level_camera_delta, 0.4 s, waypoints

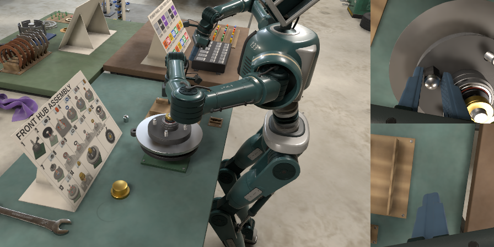R 68 648 1464, -33 94 -4, -12 0 99, 0. L -2 691 1054, 1 100 0, 6 0 -100, 25. Base. Camera 845, 3 57 82, 100 -6 0

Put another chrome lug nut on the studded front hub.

R500500500500500500501 L500410501500500500500
